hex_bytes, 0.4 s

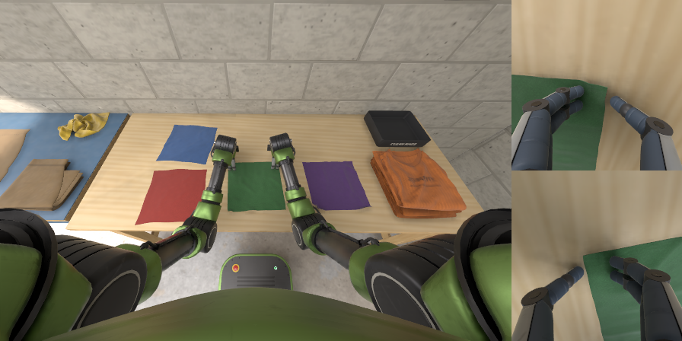R 102 754 522, 0 100 -3, -5 -3 -100, 37, tips 0 -27 145, 12 27 147, -12 26 147. L -123 755 515, 0 100 -3, -5 3 100, 38, tips 0 28 145, 12 -27 146, -12 -27 146. Base. Head 0 58. Camera 772, 0 85 53, 100 0 0

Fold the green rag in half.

80980E80B7E6807806EAC8008B57C48007747E18007737E18007F88098208027FAFFF8006EC7A88008E47C48008E07C4800800800800800
